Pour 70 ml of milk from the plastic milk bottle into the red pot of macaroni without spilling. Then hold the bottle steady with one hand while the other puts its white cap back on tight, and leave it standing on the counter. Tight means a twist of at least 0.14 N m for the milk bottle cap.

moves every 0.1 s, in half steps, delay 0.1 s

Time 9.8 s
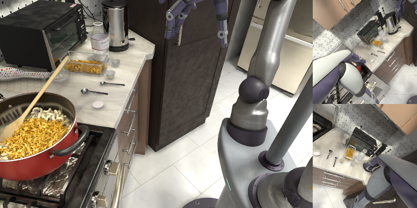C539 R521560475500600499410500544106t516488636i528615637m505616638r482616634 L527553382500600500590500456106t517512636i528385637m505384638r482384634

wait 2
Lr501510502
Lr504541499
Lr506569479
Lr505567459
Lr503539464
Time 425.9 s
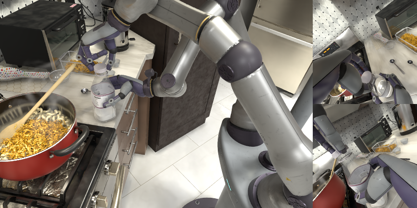C539 R459621404418535455452500587070t516509637i527596638m506595638r484594633 L460590406499600499600501501035t516476637i525424638m506424638r489472571

L500500502500488500500
L502500500500490500500
L500500500
L500500500500498500500
hold
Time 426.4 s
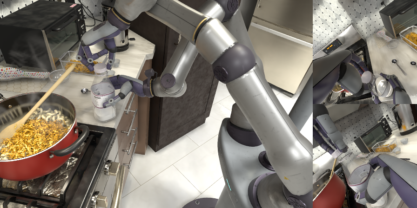C539 R459621404418535455452500587070t516509637i527596638m505595638r484594633 L460590406500600499600501508035t516476637i525424638m506424638r489472571

L500500500
hold
L500500500500498500500
L500500500498494500500
L500500500498492500500
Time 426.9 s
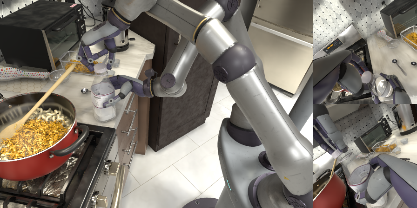C539 R459621404418535455452500587070t516509637i527596638m506595638r484594633 L460590406500600498600501510035t516476637i525424638m506424638r489472571

L498500500500490500500
Rt500501500 L498500500500490498500
L500502502498492498500
hold
L502500500500500500500
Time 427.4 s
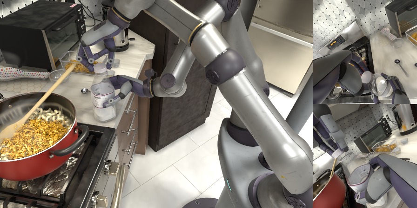C539 R459621404418535455452500587070t517509637i527596638m506595638r484594633 L460590406500600498599500517035t516476637i525424638m506424638r489472571

L500500500
hold
hold
L500500498500508502500
L502500498502516502500
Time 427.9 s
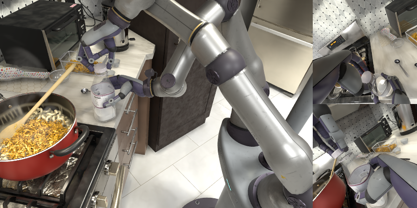C539 R458621404418535455452500587070t517509637i527596638m505595638r484594633 L460590406500600498599501514035t516476637i525424638m506424638r489472571

L502498498502520502500t502491498i500505499
L500500502500518502500m500504498
L502500500500510504500t501490498
L502500500498504504500
L500500500
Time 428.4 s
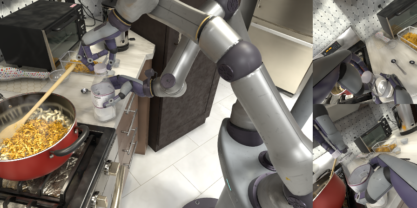C539 R459621404418535455452500587070t516509637i527596638m506595638r484594633 L460590406497600498600503502035t517475637i525424638m505424637r489472571

L500504502498500502500
L500502500498496502500
L500502502
L500504500500502500500
L502502500500508500500
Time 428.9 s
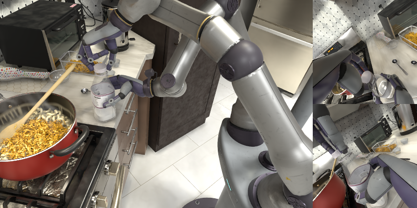C539 R459621404418535455452500587070t516509637i527596638m506595638r484594633 L460590406496600497600504502035t517475636i525424638m506424637r489472571

L500502500500504500500i500506499m500505499
L500502500500498500500
hold
hold
hold
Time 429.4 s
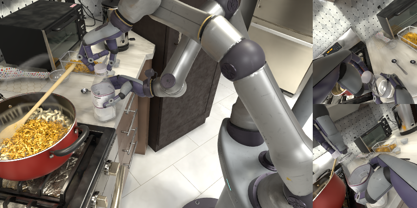C539 R459621404418535455452500587070t516509637i527596638m506595638r484594633 L460590406496600497600504502035t517475636i525424638m506424637r489472571

Rt501505500i500498500m500497499 L498500500
Rt501511500i500495500m500496499r500498501 L498496500500500502500
Rt501517499i499492500m500494499 L502496502498500506500
Rr500497500 L506494502497500510500
Rt501516498i499492499m500492499 L506494500501500512500
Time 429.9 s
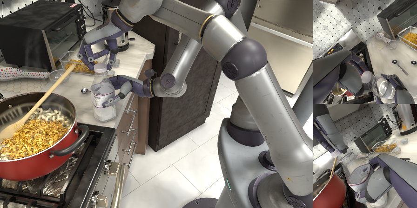C539 R459621404418535455452500587065t517512637i526593638m506594638r484594634 L460589406492600495600509501035t517475636i525424638m505424637r489472571

Rr500497500 L506498498505500512500
Rt500515498i499492499m500492499r500497500 L506500498505500512500
Rr500497500 L504500500505500510500
L502500500
hold
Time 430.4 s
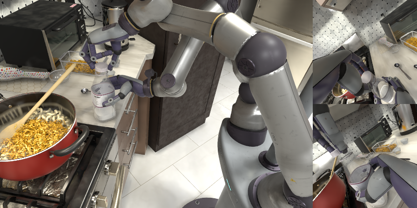C539 R458621404418535455452500587061t517514636i526591638m506592638r485592634 L461589406483598499598517502035t517475636i525424638m506424637r489472571

hold
Rt501512499i500495500m500495499r500497500
Rt500511499
Rt500510499i500496500
Rm500495500
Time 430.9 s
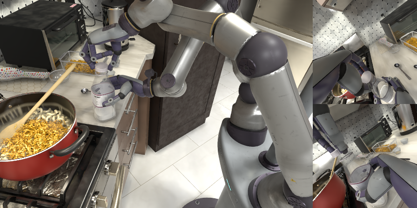C539 R458621404418535455452500587060t517514636i526591638m505591637r485591634 L461589406483599499598517502035t517475636i525424638m506424637r489472571

hold
Rt500510500 L500500500502500500500
L502500500506500500500
L502500498510500497500
L502502498
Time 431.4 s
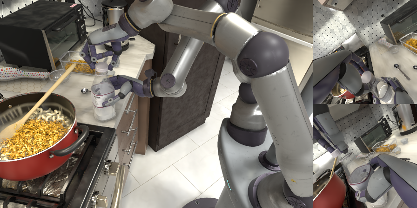C539 R458621404418535455452500587061t517513637i526591638m506591638r485591634 L461589406484599503599516503035t517475636i525424638m505424637r489472571

Rt501513499 L500504500502500500500
Rt501515498i500493500m500493499 L498502502
hold
Ri500493500 L496502500
L496502502
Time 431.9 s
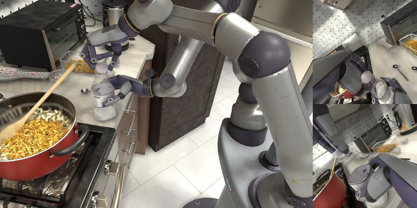C539 R458621404418535455452500587060t517514637i526591638m506591638r485591634 L461590406484599504599516503035t517475636i525424638m505424637r489472571

Rt500512499i500494500m500494499 L496500502
Rt500511499i500495500
Rt500510499
Ri500496500 Lt499490498
Ri500496500m500495499
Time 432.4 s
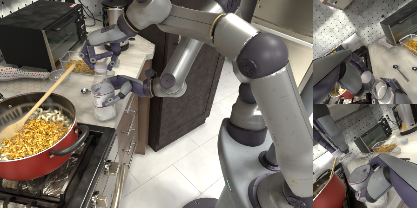C539 R458621404418535455452500587061t517514637i526591638m505591638r485591634 L461590406484599504599516503035t517475636i525424638m506424637r489472571

hold
hold
Rt500512499i500495499m500494499
Rt500513499i500494500
Ri500495500
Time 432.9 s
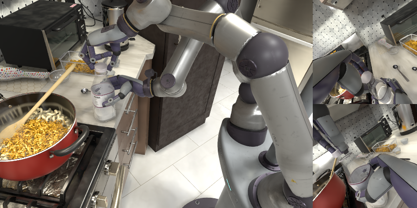C539 R458621404418535455452500587061t517514637i526591638m505591638r485591634 L461590406484599504599516503035t516475636i525424638m506424638r489472571

Ri500495500
hold
Lt502490498
L500502500500500502500
L500502500500500504500
